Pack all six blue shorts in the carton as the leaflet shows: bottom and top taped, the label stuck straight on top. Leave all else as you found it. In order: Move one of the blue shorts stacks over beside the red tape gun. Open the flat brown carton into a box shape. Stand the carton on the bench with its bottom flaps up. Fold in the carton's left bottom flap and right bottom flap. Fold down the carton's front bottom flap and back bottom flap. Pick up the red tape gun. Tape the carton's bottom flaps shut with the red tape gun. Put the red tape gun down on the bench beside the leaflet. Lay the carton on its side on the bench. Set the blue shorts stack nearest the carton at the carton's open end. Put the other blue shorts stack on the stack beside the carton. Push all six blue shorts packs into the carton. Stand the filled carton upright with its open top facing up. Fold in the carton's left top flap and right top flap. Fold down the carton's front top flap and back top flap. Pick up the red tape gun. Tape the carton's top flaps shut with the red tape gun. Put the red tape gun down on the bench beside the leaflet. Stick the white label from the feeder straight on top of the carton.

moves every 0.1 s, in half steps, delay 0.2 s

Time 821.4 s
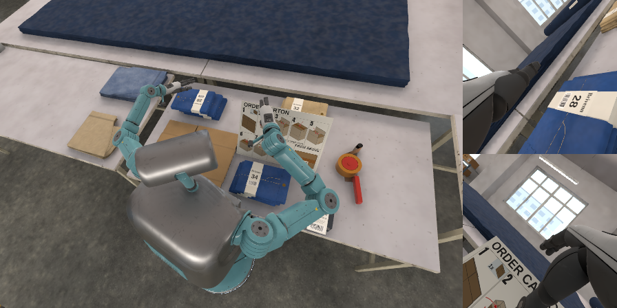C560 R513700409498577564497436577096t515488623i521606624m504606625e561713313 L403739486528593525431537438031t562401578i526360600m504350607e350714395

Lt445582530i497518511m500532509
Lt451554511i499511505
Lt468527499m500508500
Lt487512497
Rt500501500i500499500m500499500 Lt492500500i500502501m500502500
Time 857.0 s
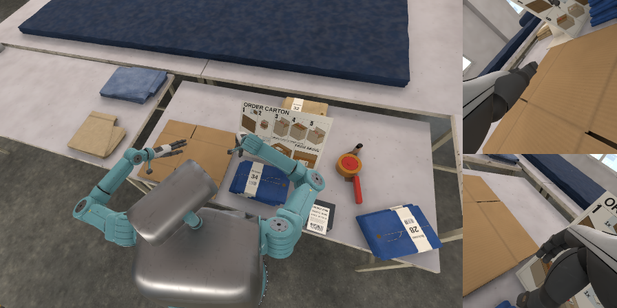C560 R483737390479598498489500599063t515507624i521586626m504586625e554721334 L393757393516598514427521435029t556396574i527357597m505347602e331716311

hold
Lt504502502i500502502
Lt520521514i498510511m500507507
Lt520551532i496519517m499519515
Lt496578545i495527521m499535520
Lt452591538i496526516m500535516
Lt446567520i498519510m500524508
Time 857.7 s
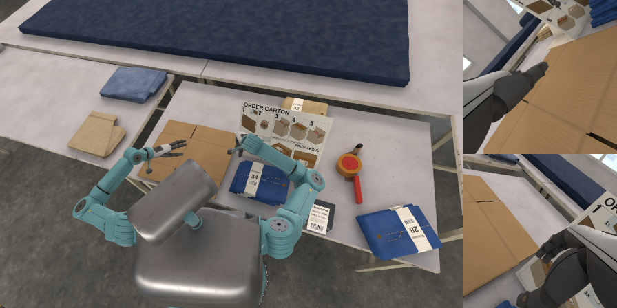C560 R483737390479598498489500599063t515507624i521586626m504586625e554721334 L393757393516598514427521435040t573416587i525366607m504355610e331716311

Lt457538503m500514502
Lt481518497
Rt500501500m500499500 Lt490505498i500501500m500504500
R489498499500498500500t500507500i500495500m500494500 L496500503500498500500t495494500i500506501m500507500
R473496500503496499500t500512500i500489500m500489500 L490502506499496502500t498486500i500511501m500512500
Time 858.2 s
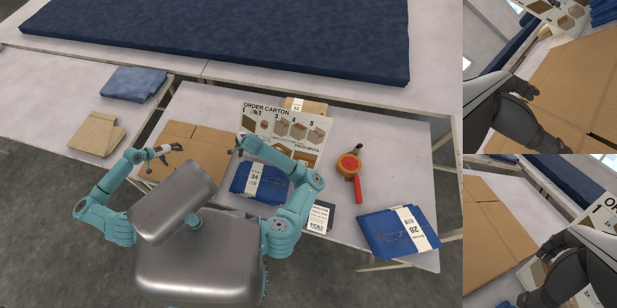C560 R483737390479598498489500599063t515507624i521586626m504586625e554721334 L393757393516598514427521435096t520508624i521394624m504393625e331716311

R450500501509484500500t500506500i500493500m500494500 L468504524496488503500t499486501i500515501m500513501
R427510499516470499500t501510499i500495499m500497499 L440506543494478504500t500494500i500513500m500513500
R422524494522460500500t500501500i500497500m500498500 L416508560491468504500t500495500i500505500m500505500e505492521
R430536492527454500500t500503500i500496500m500498500 L402508569490462506500i500504500m500505500
R448546492530450499500t501514497i500488498m500493499 L397508575489460508500t500496500i500503500m500501500
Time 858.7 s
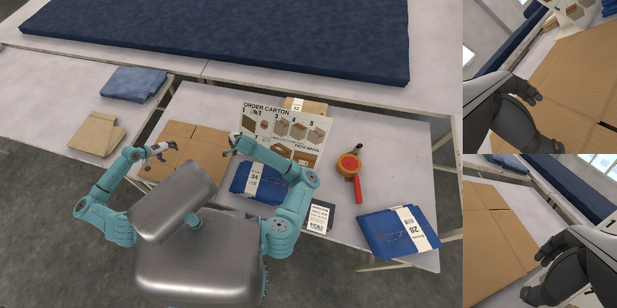C560 R471738390480598503474492596043t515519624i521576625m504577625e548723337 L384758400512599512435517426070t515496624i521412625m504410625e331715313

R467554490530450499500t500501500i501500500m500498500 L396510577489458508500t500490500i500508500m500504500
R489560490527452500500 L400512573489460508500t500497500i500501500m500501500
R508564488524454501500m500502501 L406510567489464508500t500502500i500498500m500501500
R523556489518466500500i500502500 L429506551492472507500
R529538492511480501500t500498500 L460504531496484504500
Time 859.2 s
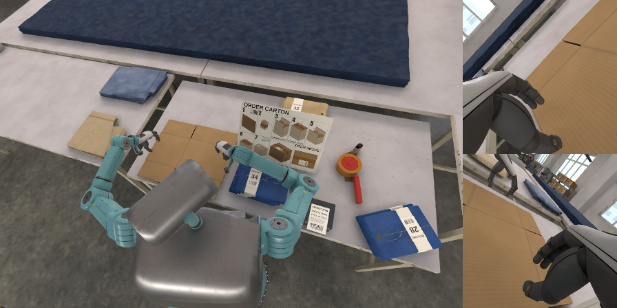C560 R461752388476595518435471571037t515522624i521574625m504574625e553729329 L357760419504600504465505407059t515488624i521416625m504413625e338716326

R522518496504490500500 L482502513
R510508498 L494500504501498503500
R502502501500500500500
hold
hold
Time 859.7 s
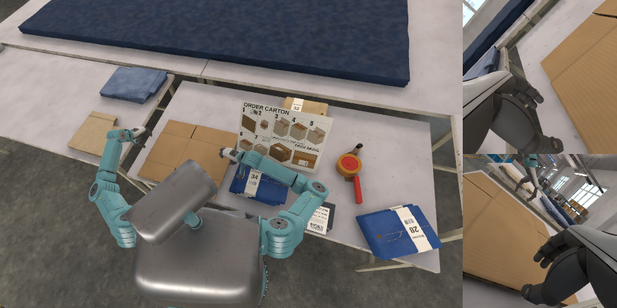C560 R466759387474594521426466559040t515519624i521574625m504574625e558728325 L349761425501600501474501403064t515492624i521414625m504413625e341715330

R500504500 L500506500
R497510501 L500512500
R496522500 L503522499
R496530500 L505532498
R496530500 L506536496
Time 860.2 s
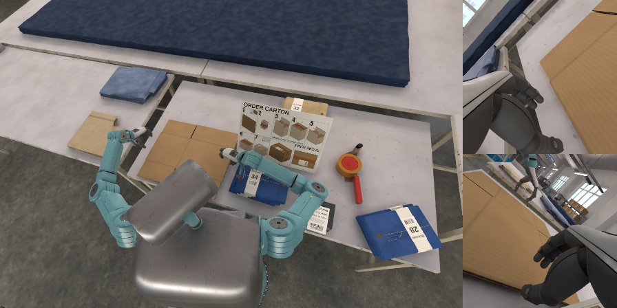C560 R465761387473594521427466559040t515519624i521574625m504574625e558729325 L349764425500600501475502403064t515492624i521414625m504413625e341716330

R495522502 L505530498
R496514500 L503522499
L503512499
R499502502 L501510498
hold
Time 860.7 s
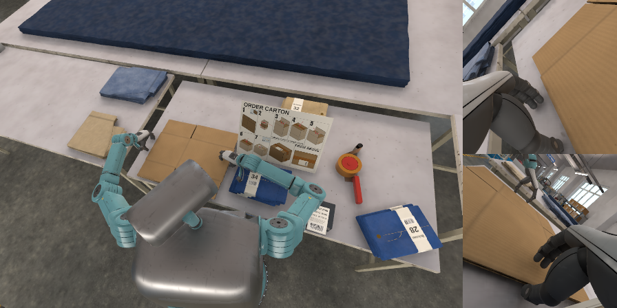C560 R464766387473594521427466559040t515519624i521574625m504574625e556731324 L350769424500600502475502403064t515493624i521414625m504413625e343718329

hold
hold
R497502501 L501508498
R496504503 L504506497
R492504503e496498507 L509502496
R489500504 L514500494
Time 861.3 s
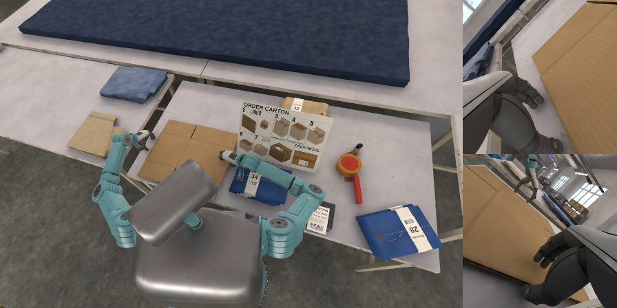C560 R464767387473594521427466559040t515519624i521574625m504574625e556732324 L350770424500600501475501403064t514493624i521414625m504413625e343718330

R487498504 L516500495t502500500
R488494505 L513500496
R489488504 L511500496501500498500
R489482504t501504500
R489474504 L507500499499500497500t503500501
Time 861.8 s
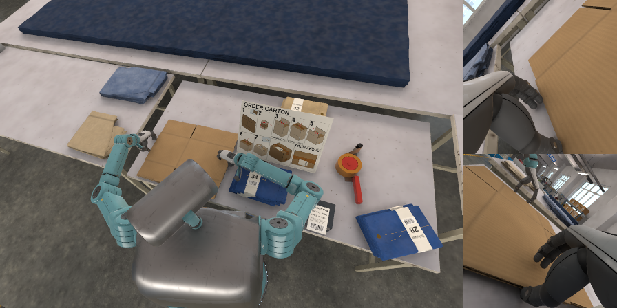C560 R462766388474594521427466559044t514515624i521574625m504574625e554731326 L353769423500600501475501403064t514492624i520413625m504413625e342719328

R487466503t503509500 L506500501498500495500t504500501i502501500
R485460503t503511500 L506500501498500495500
R482452504t504513500 L504502500497500492500t505500500
R476442508t505516499 L507502499496500489500t504501500
R469434509t506519499 L509500500497502487500t503497500i501504500m500502500
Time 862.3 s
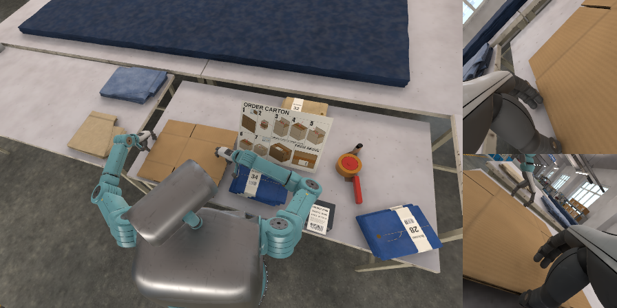C560 R460759389474594521426467559049t512510625i521574625m504574625e553729329 L353769423503600501475501403064t513492625i520414625m504413625e342719328

R461426510t507522498 L512500499495502484500t503492500i501506500m500503500
R458422512t508525498 L519498498492502476500t504493500
R459422510t509529497 L532498494489502468500t505496500i503504500m500501500
R462426508t511533497 L551498488489504463500
R474434503t513539496 L577498481489506461500t508500501i506503501m501499500
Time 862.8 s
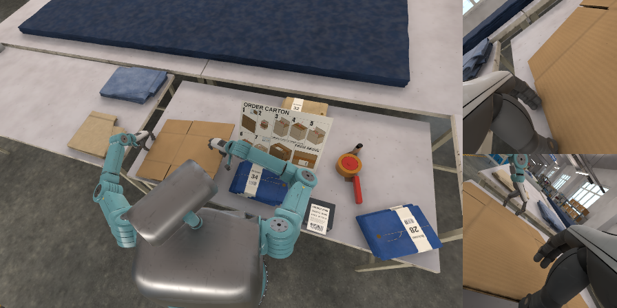C560 R453739392476595521426468559058t509502624i521574625m504574625e547721339 L353769422519598496478500403060t507489624i515413625m504415625e344719331

R485444499t515544495 L599500474488508458500t509502501
R504458497t512535493e508478506 L601500468487506460500
R509476496t511526493 L616500467487506460500i505503500e506528483
R513492497t508514496 L614502466489504461500t507503500e505530485
R510502498t507507498 L606502468489504461500
